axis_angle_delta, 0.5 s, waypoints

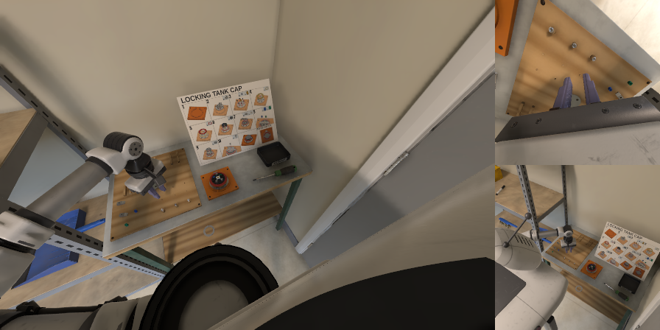R 653 130 875, 0 1 -100, -72 69 0, 22. Base. Camera 240 -32 1390, 59 -27 -76, -41 -91 0

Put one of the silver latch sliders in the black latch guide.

position: 0.1 12.7 -1.1; rotation: -0.01 0.00 1.00 27.4
